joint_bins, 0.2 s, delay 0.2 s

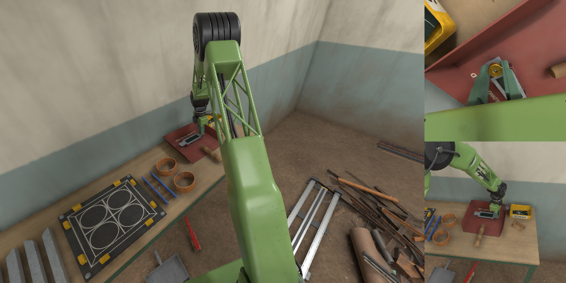R joints 5 45 97 0 37 -103, 896 -72 844, 0 0 -100, -99 -15 0, 25. Torso joints 591. Base. Camera 20 166 1523, 73 -26 -64, -34 -94 0

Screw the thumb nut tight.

128 128 128 128 128 190 52 128 128 128 128
